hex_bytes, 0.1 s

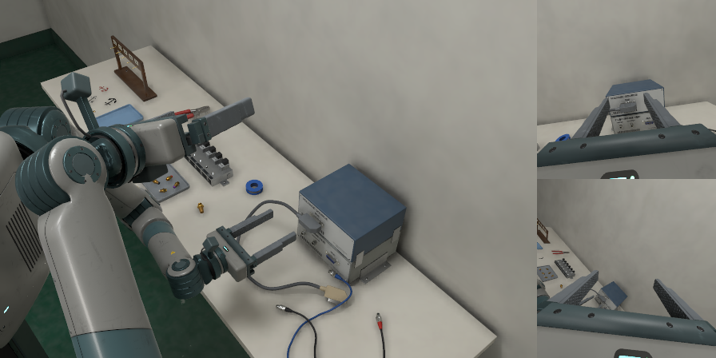R -95 435 596, 46 31 83, 86 -40 -33, 128. L 16 926 816, 80 2 59, 59 1 -80, 79. Camera 1131, -1 69 73, 100 1 0

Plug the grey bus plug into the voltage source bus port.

8008008008008008000008238057FB7FB7F180661F
